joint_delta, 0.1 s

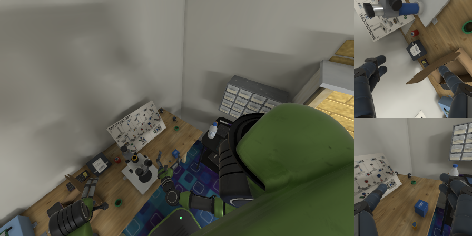R joints -41 -30 107 79 47 19, 415 -220 975, 71 -71 -4, -71 -71 0, 102, tips 0 -60 145, 12 59 146, -12 59 147. L joints -6 -18 140 -12 -107 -26, 447 192 1032, 76 -17 -63, -50 46 -73, 102, tips 0 60 145, 12 -59 147, -12 -59 147. Torso joints 702. Base. Camera 95 -47 1707, 55 -40 -73, -59 -81 0

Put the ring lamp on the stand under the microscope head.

R500500500500500500501t500501500i500500500m500500500 L563475487440487336499t500500501i500500500m500500500 B500500500
